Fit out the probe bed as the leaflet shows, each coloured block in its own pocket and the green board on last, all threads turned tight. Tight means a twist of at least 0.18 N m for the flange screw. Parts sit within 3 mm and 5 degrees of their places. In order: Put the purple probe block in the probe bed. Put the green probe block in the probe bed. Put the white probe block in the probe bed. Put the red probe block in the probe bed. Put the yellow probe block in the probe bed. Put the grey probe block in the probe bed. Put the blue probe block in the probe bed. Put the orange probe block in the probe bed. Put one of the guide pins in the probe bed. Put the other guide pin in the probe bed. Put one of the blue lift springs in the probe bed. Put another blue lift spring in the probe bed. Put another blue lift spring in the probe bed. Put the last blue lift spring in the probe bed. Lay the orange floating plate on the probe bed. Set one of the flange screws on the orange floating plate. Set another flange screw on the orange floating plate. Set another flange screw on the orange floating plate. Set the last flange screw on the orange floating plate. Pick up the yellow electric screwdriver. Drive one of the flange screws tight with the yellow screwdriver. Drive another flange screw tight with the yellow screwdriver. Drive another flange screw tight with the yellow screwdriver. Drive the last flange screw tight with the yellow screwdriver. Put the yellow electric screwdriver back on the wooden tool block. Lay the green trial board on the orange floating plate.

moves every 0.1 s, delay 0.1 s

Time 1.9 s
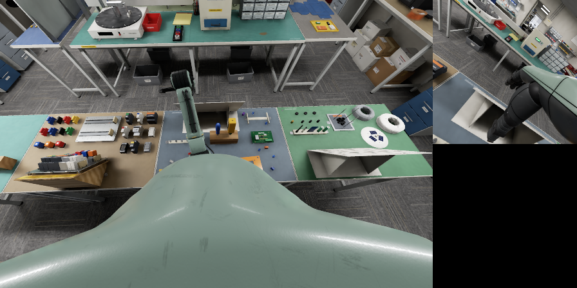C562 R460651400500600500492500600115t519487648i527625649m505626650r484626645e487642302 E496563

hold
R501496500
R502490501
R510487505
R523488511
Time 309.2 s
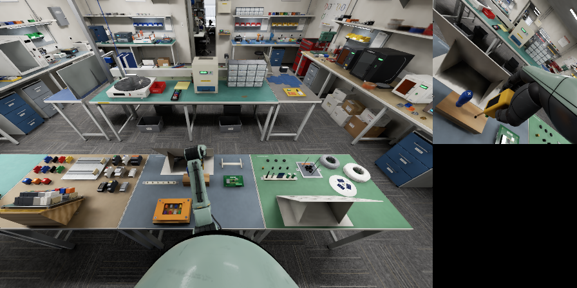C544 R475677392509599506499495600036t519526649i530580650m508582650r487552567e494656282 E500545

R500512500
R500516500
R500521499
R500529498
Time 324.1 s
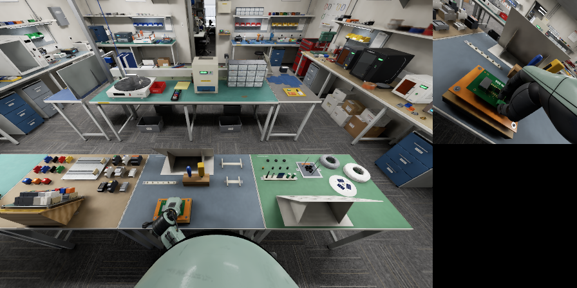C544 R441716328497600505495495600008t519540648i530567650m508567650r487552567e510665235 E500545

R500500500502500500500
hold
hold
hold
hold
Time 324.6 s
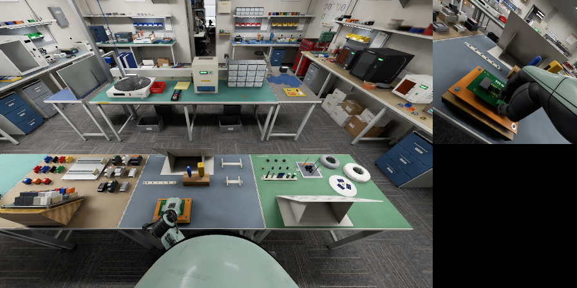C544 R441716328497600507495493600008t519540648i530567650m508567650r487552567e510665235 E500545

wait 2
R500501499
R500503499501501499500
R500504499
R500504500
R500503500t501523492i498487495
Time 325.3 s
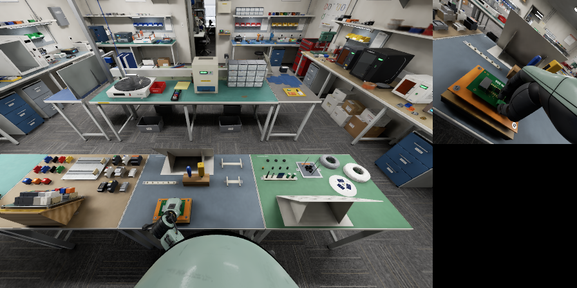C544 R441718328498600507496493600008t519540648i530567650m508567650r487552567e510665235 E500545

R500503500
R500504500
R500505500
R500504500
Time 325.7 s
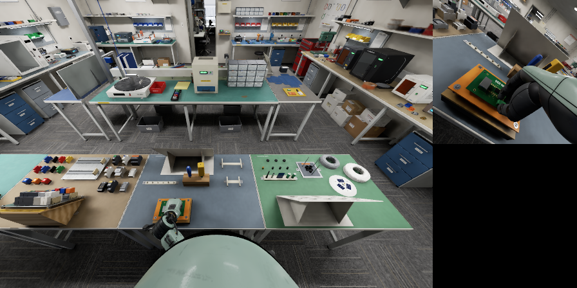C544 R441719328498600507496493600008t519540648i531567650m508567650r487552567e510665235 E500545

R500503500
R500502500
hold
hold
